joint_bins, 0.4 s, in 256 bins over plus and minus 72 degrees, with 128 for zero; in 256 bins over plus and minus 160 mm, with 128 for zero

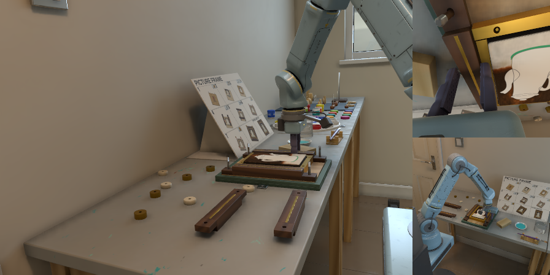R joints 35 28 -4 117 -8 39 -50, 409 -273 49, 0 -1 -100, 0 100 -1, 33. Torso joints 397. Base. Camera 203 691 304, 44 -87 -20, -90 -43 -7

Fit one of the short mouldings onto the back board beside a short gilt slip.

128 127 128 127 127 130 127 117 128 128 128 128
